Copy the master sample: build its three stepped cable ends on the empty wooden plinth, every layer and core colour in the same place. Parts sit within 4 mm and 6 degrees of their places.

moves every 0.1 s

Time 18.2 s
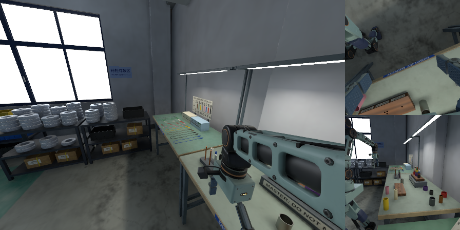C517 R542606314500600499484501599138e533517229 E580517

hold
R500497500
R500491500e500491500
R500483500e500482500
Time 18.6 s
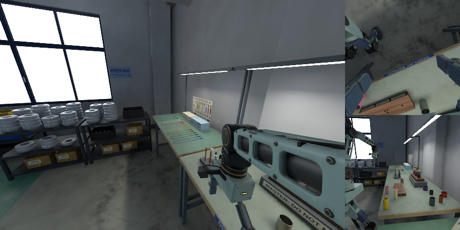C518 R542606314500600499484501599138e533518229 E580517

R500477500e500478500
R500474500e500479499
R500477500e500480499
R500480500e500480500
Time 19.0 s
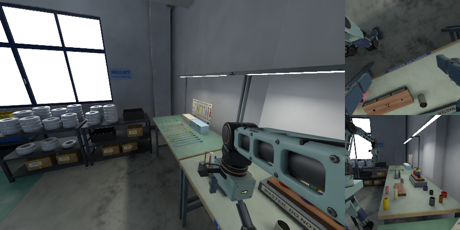C517 R542605314500600499484501599138e533518228 E580517

R500481500e500480500
R500482500e500480501
R500488500e500482502
hold
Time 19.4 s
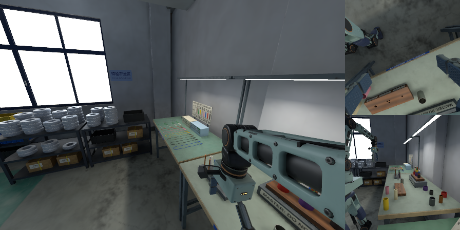C517 R542606314500600499484501599138e533517229 E580517

hold
hold
hold
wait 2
R499501500500499500500
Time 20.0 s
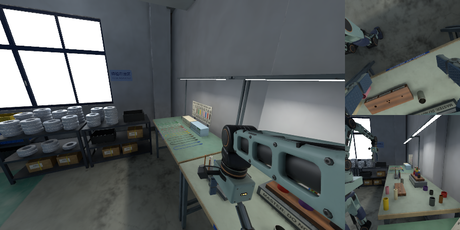C518 R542606314500600499484501599138e533517229 E580517

R498503500499496500500
R496505500498493499500
R494508500497490499500e503503508
R492510500496487499500e506504511
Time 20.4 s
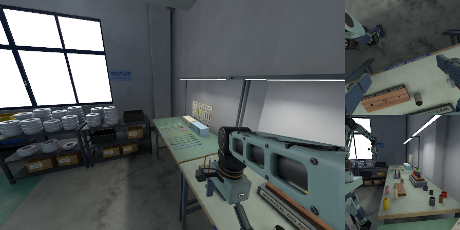C517 R540609314500600497474503597138e533517231 E580517

R492512501495485499500e507505513
R490513501495482499500e507506514
R489514500494479500500e508507515
R488514500494477501500e510508516
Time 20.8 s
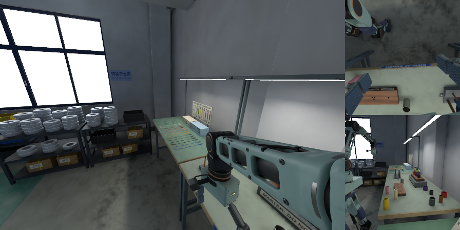C517 R536614314503599489449511585138e536520237 E580517

R487513501495476502500e513509515
R486512502495475503500e516510515
R486509502496474505500e518511515
R489507504497474506500e522511514
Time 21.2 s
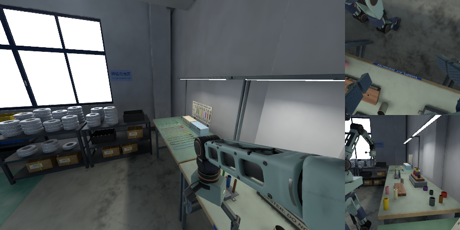C517 R530619315504599483423514563138e543524244 E580517

R498504504498478505500e526512511
R512502505499485504500e532512508
R528499505500493503500e536511502
R539497504501499502500e539511496
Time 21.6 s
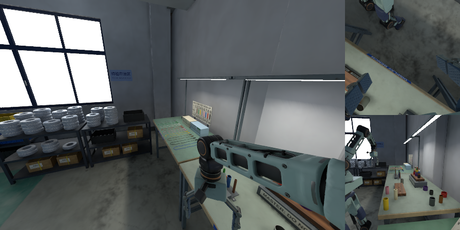C518 R535620317502598482408508537138e556530247 E580517

R542496502502502501500e538510492
R543494502503503500500e537510489
R542492501504504500500e534509487
R541491500504504500500e531509484
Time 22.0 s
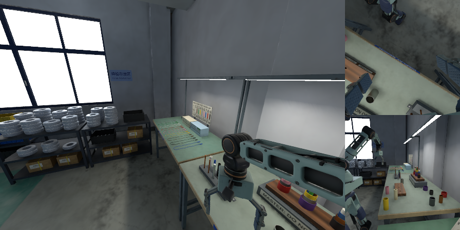C518 R553617318500599487409505541138e572534242 E580517

R540489499504504500500e529509483
R537489498504504500500e526508483
R535489497505504499500e523507483
R531489497504503499500e519506484
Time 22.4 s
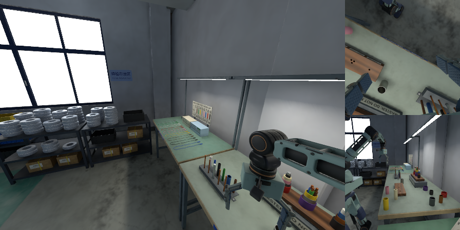C518 R570612317499600494412502547138e584537234 E580517

R526490497504503499500e515505486
R522491497503503499500e512504488
R517494497502502500500e509504491
R511496499501501500500e505502494
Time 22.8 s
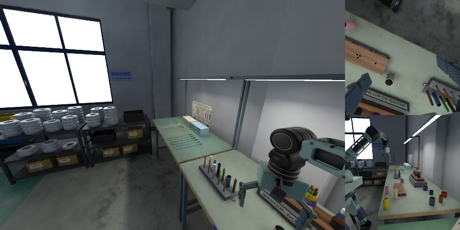C517 R580609315499600499414500550138e590539229 E580517

R505498499501501499500e502501497
Re501500499
hold
hold
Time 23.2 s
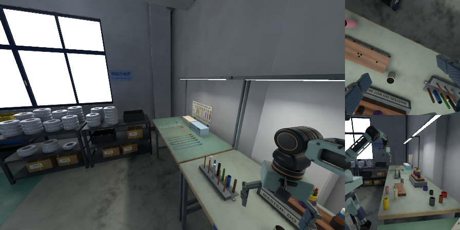C517 R581608315500600500414500551138e590539228 E580517

hold
E494502
E476511
E447523
E414538
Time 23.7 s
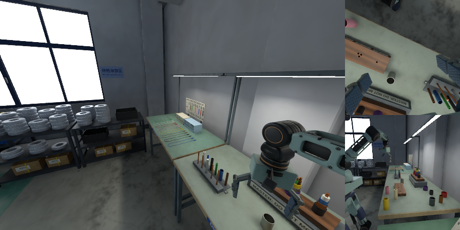C520 R573607322500600500410500543138e590539236 E575520

E385550
E364559
E353564
E354564
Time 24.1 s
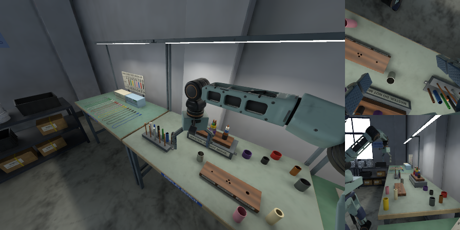C533 R513602347500600500400500490138e572533283 E544533

E367558
E390548
E420534
hold
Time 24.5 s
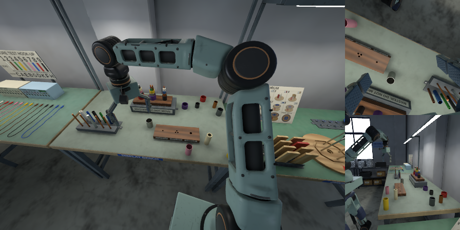C546 R452597341500600500418500442138e536528314 E514546

hold
hold
hold
hold
hold
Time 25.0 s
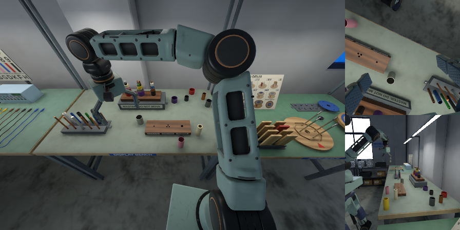C548 R444596338500600500423500437138e530528316 E510548

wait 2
B501502501
B502506502
B503510503
B503514503
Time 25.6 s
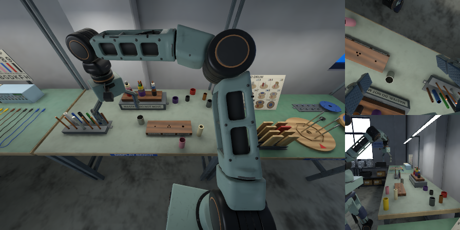C548 R444596338500600500423500437138e530528317 E510548

B504517504
B506520506
B507523507
B507525507
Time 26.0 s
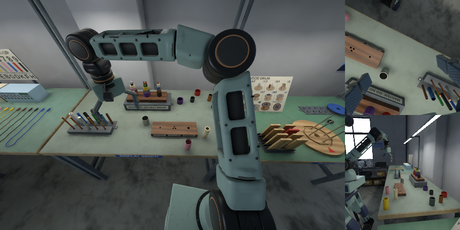C548 R444596338500600500423500437138e530528316 E510548

B508528508
B508531509
B509534510
B510535510
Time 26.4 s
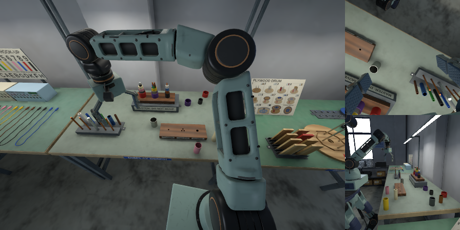C548 R444596338500600500423500437138e530528317 E510548

B510536511
B510537511
B510539511
B510539511
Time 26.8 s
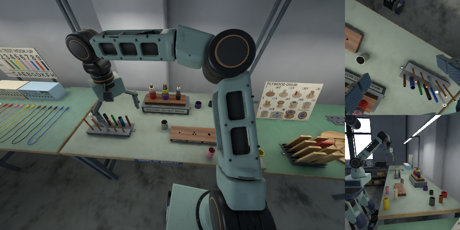C548 R444596338500600500423500437138e530528317 E510548

B511539511
B511538511
B510537511
B510536510
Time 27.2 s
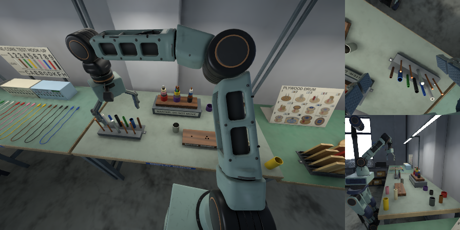C548 R444597338500600500423500437138e530528316 E510548

B510535510
B509534510
B508532509
B508530508
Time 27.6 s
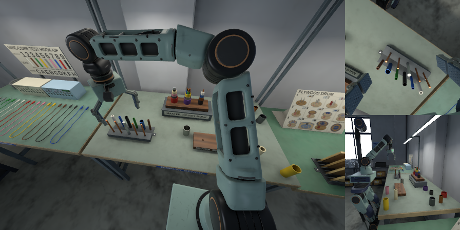C548 R444597338500600500423500437138e530528316 E510548

B508528508
B507524507
B506521506
B505518505
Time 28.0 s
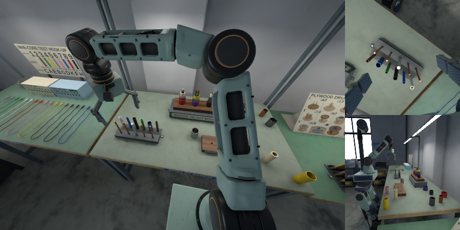C548 R444597338500600500423500437138e530528316 E510548

B504515505
B503511504
B502508502
hold
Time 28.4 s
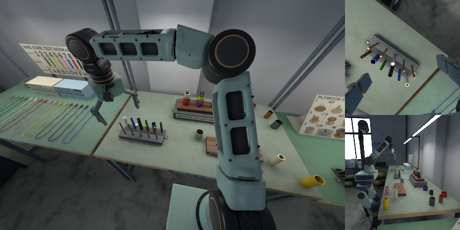C548 R444596338500600500423500437138e530528317 E510548

hold
hold
hold
hold
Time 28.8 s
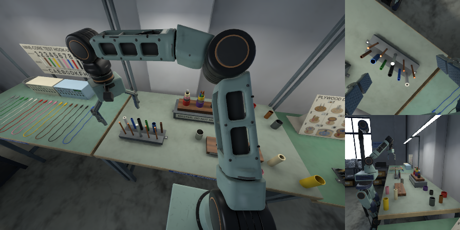C548 R444596338500600500423500437138e530528317 E510548

R501508505500500500460
R503516509500500500460
R504519512500500500460
R504518511500500500460
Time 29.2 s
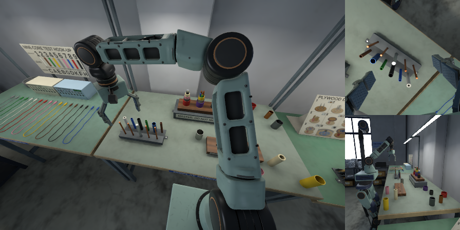C548 R445602341500600500423500437119e530530318 E510548

R504518511500500500460
R504519511500500500460
R504519511499500500460e503511509
R504518511500500500460e503512510
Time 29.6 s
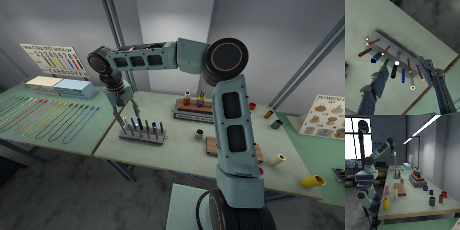C548 R447610346500600499423500437061e531534322 E510548

R503518511500501500473e503510508
R503518511
R503518511
R503516510
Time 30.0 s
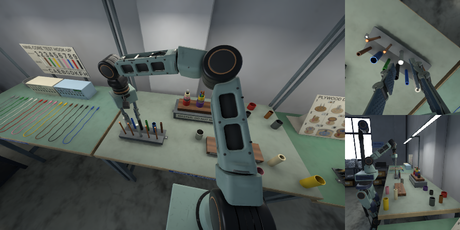C548 R449618350500600499422500437034e532538325 E510548

R502510505
R501504502
hold
hold
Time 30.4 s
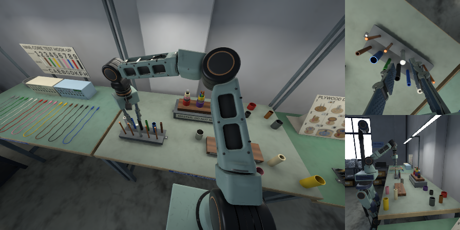C548 R449621352500600499422500437034e532539326 E510548

R499509503500500501500
R497519505
R498526504
R498527501e499513508
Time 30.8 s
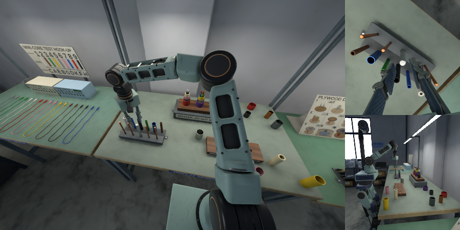C548 R449628353500600499422499437034e531542327 E510548

R500522500
R500517500
R500513500
R500511500
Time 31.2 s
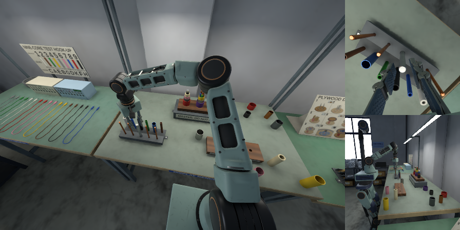C548 R448636353499600499422499437034e531545330 E510548

hold
R500501500
hold
R500500500
R500500500500500500474
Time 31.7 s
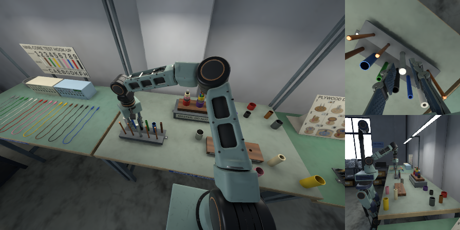C548 R448638353499600499422499437034e531546330 E510548

hold
hold
hold
hold
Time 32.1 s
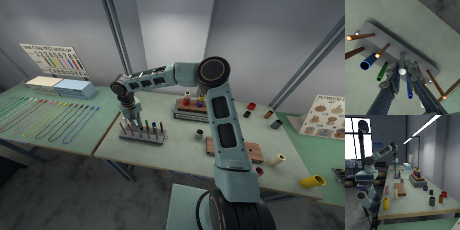C548 R448638353499600499422499437015e531546330 E510548

hold
R500498500
R500486500
R500472500
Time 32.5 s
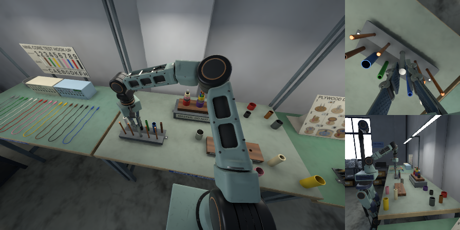C548 R448634353499600499422499437015e531545329 E510548

R502459499e505486492
R504452499e507484490
R507448500e507481487
R509448499e507481486
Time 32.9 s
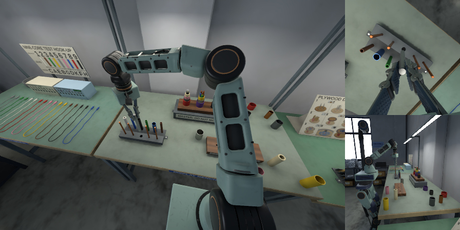C548 R451613353499600500422499437015e534537325 E510548

R511448498e508481486
R516453497e511482486
R529467496e524483485
R543482494e537485483
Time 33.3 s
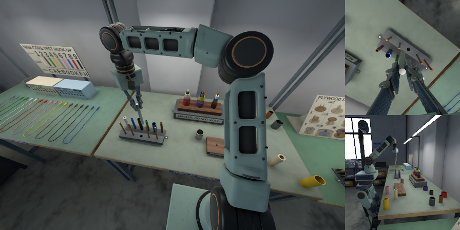C548 R461595352499600500422499437015e540529318 E510548

R551493493e545487482
R553499493e545491481
R552503493e544494480
R553506493e544497479
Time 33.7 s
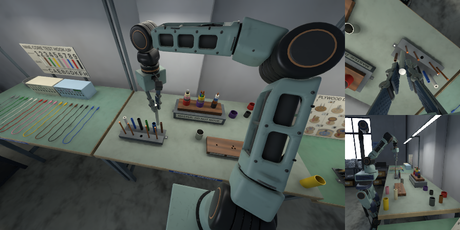C548 R484594348498600500422499437015e560524309 E510548

R553508493e543499479
R552510493e542503478
R552510493e541506477
R553510493e540508476
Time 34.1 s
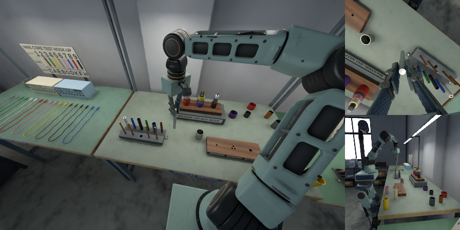C548 R506598345498600501422499437015e579525298 E510548

R553510493e538510475
R552511493e536512474
R551510493e534513473
R552510493e532514471
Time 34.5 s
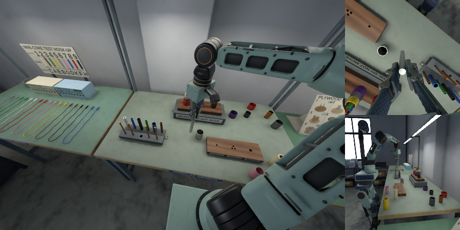C548 R529603341498600501422499437015e596531286 E510548

R552510493e530516470
R551510493e527517470
R552510493e525517469
R552510493e522517469
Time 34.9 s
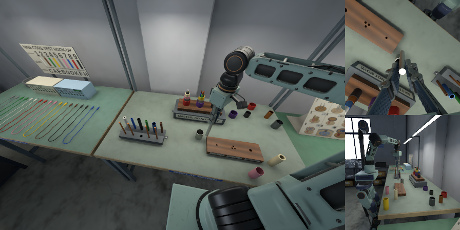C548 R552607338497600501422498437015e608538272 E510548

R552510493e520518469
R551510493e517518470
R551510493e514517471
R552510492e512517471
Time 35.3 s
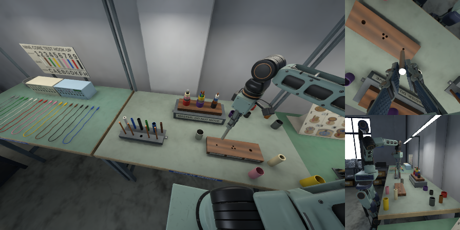C548 R574612334497600501422498437015e616547258 E510548

R552509492e510516473
R552509493e508515475
R553510493e507516478
R552510493e506515480
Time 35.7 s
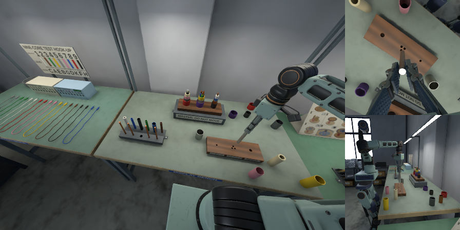C548 R597616331497600501422498437015e620555247 E510548

R551510493e505515483
R549509494e503512486
R541508495e502509490
R530505496e502507493
